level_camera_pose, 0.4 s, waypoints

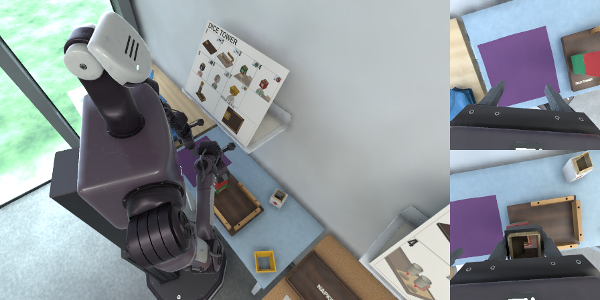R -25 906 547, 19 97 12, 56 -1 -83, 59. L -165 945 717, 20 98 7, 30 0 -95, 82. Base. Camera 1089, -1 80 59, 100 1 0
R494727387519597512556499417059 L459736429520598507530500405082 B500500500

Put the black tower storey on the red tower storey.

R491728390518598513562500422046
